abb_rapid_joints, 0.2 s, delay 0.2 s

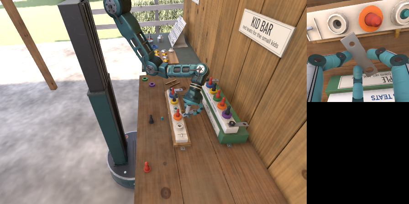R joints 32 25 77 -41 -106 -90, 404 -283 118, 0 1 -100, 67 74 0, 29, tips 0 -21 151, 24 14 153, -17 10 151. Torso joints 840. Base. Camera 155 -908 747, 5 77 -64, 99 -11 -5
MoveAbsJ [31.9,24.8,77.1,-41.0,-105.8,-90.2], vmax, fine, tool0;
g_MoveTo 28.9;
Set_thumb [0.0,-21.3,150.8];
Set_index [23.9,13.8,152.7];
Set_middle [-16.8,9.7,150.7];
Set_torso [840.1];
Set_base [0.0,0.0,0.0];

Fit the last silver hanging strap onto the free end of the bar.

MoveAbsJ [42.6,34.0,61.0,-39.6,-104.2,-80.5], vmax, fine, tool0;
g_MoveTo 14.5;
Set_thumb [0.0,-17.7,149.3];
Set_index [10.2,6.0,146.9];
Set_middle [-9.8,5.6,147.3];
